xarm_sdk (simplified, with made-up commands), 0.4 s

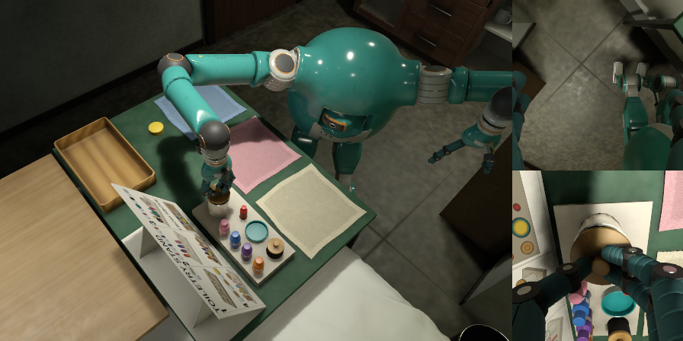R 472 -364 134, 1 0 -100, -76 65 -1, 8, tips 0 -13 145, 12 12 146, -12 12 147. L 331 301 223, 0 0 -100, 0 -100 0, 126, tips 0 75 145, 12 -74 147, -12 -74 147. Base. Camera 1049 -225 1057, -58 -3 -81, -13 99 5
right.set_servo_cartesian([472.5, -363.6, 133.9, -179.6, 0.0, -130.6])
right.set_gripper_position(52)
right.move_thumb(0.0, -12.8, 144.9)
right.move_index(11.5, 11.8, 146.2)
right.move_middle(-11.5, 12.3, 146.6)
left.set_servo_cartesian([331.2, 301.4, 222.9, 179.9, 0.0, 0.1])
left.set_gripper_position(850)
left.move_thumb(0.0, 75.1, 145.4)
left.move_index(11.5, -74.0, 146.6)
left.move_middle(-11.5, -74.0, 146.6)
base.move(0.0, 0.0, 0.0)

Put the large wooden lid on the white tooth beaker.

right.set_servo_cartesian([471.6, -363.3, 132.7, -177.0, 0.7, -131.0])
right.set_gripper_position(0)
right.move_thumb(0.0, -8.0, 142.5)
right.move_index(11.5, 8.1, 145.0)
right.move_middle(-11.5, 8.3, 145.2)
left.set_servo_cartesian([330.9, 301.7, 222.8, 179.9, 0.0, 0.1])
base.move(0.0, 0.1, 0.0)
